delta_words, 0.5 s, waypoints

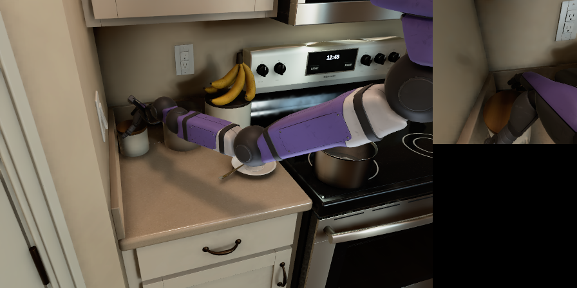R -308 510 1028, -71 69 11, 3 -12 99, 93, tips 15 -19 117, 21 113 114, 4 114 117, -12 115 114, -28 111 92. Base. Camera 606, 0 50 87, 100 0 0

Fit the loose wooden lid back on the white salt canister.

R up 15 tipaway 0t500500500i500501500m500500500r500500500l500500500 B500500500
